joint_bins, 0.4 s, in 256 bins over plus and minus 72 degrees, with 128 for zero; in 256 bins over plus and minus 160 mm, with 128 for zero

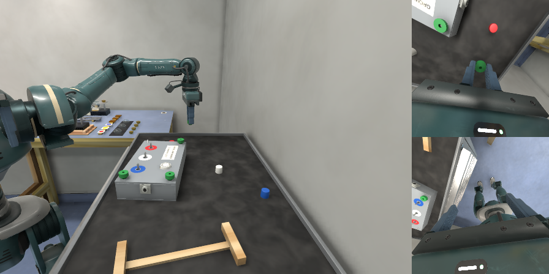R joints 126 7 -80 97 -52 97 -84, 284 51 1300, 0 0 -100, 0 -100 0, 110. L joints 55 130 -58 92 -70 93 29, 150 653 1201, -1 3 -100, -87 50 2, 23. Torso joints 495. Base. Camera 778 105 1457, -65 66 -37, 70 71 3

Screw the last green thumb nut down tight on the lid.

128 128 128 128 128 128 128 255 133 142 129 155 135 125 211 27 127 128 128 128
